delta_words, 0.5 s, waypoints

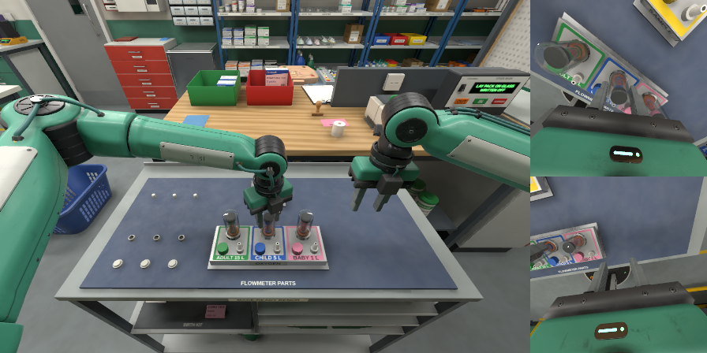R 232 365 317, -1 100 -2, 100 1 -1, 42. L 7 461 348, 0 100 0, 89 0 45, 39. Base. Head 0 41. Camera 569, 0 66 75, 100 0 0

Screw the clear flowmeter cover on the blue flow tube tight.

R right 1 L right 2 near 2 cw 63 close 6 B500500500
